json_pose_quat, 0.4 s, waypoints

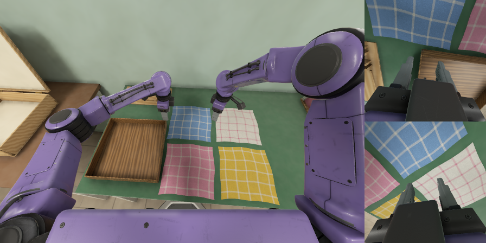R 549 -179 134, 0 0 -100, 86 -51 0, 50. L 564 85 122, -1 0 -100, -100 9 1, 50. Base. Head 0 55. Camera 122 0 682, 57 0 -82, 0 -100 0
{"right": {"position": [0.549, -0.179, 0.134], "rotation": [0.001, -0.868, -0.496, -0.001], "gripper": 0.050}, "left": {"position": [0.564, 0.085, 0.122], "rotation": [0.002, 0.675, -0.738, -0.003], "gripper": 0.050}, "base": [0.000, 0.000, 0.000], "head": [0.000, 0.960]}

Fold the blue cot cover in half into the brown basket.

{"right": {"position": [0.575, -0.140, 0.085], "rotation": [0.003, -0.746, -0.665, -0.002]}, "left": {"position": [0.594, 0.044, 0.086], "rotation": [0.001, 0.668, -0.744, -0.004]}}
